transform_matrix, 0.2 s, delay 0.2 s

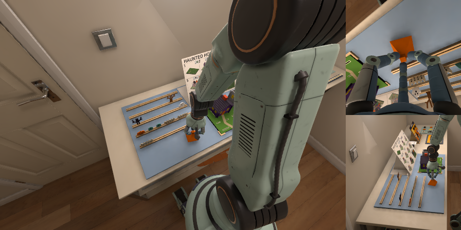R 287 -68 82, 0 0 -100, 86 51 0, 19, tips 0 -17 147, 16 9 147, -15 8 147. Base. Camera 37 177 709, 51 -26 -82, -45 -89 0
matrix: -0.509 0.861 0.000 0.287 0.861 0.509 -0.001 -0.068 -0.001 -0.001 -1.000 0.082; gripper: 0.019; thumb: 0.000 -0.017 0.147; index: 0.016 0.009 0.147; middle: -0.015 0.008 0.147
base: 0.000 0.000 0.000

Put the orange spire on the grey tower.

matrix: -0.508 0.861 0.001 0.287 0.861 0.508 -0.002 -0.067 -0.003 0.000 -1.000 0.076; gripper: 0.000; thumb: 0.000 -0.012 0.147; index: 0.010 0.006 0.145; middle: -0.007 0.004 0.146
